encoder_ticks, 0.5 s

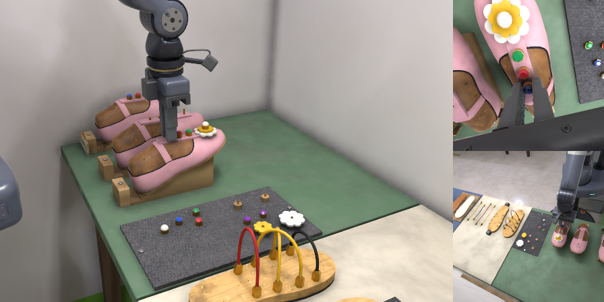R joints 15 36 99 0 44 1, 454 -104 129, 1 -1 -100, -27 -96 0, 13. Torso joints 549. Camera -65 -781 508, 64 63 -44, 71 -70 2
2215,2463,3179,2044,2543,2062,13,549

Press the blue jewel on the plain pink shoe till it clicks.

2215,2459,3178,2044,2548,2060,28,549
